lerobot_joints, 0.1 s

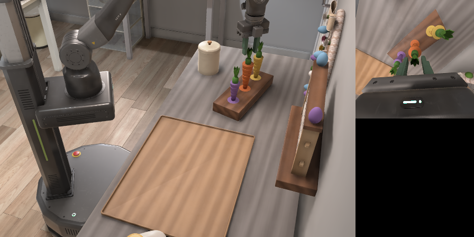R joints 4 52 45 0 83 76, 717 -110 224, 0 0 -100, 98 18 0, 34. Torso joints 412. Base. Camera 229 -1293 934, 13 76 -64, 98 -18 -1
{"j1.pos": 3.9, "j2.pos": 52.3, "j3.pos": 44.6, "j4.pos": 0.0, "j5.pos": 83.2, "j6.pos": 76.0, "grip.pos": 31, "t1.pos": 412.2, "forward.pos": 0.0, "left.pos": 0.0, "turn_left.pos": 0.0}

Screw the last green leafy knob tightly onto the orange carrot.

{"j1.pos": 3.9, "j2.pos": 52.4, "j3.pos": 44.5, "j4.pos": 0.0, "j5.pos": 83.2, "j6.pos": 76.0, "grip.pos": 28, "t1.pos": 412.2, "forward.pos": -0.1, "left.pos": 0.1, "turn_left.pos": 0.0}
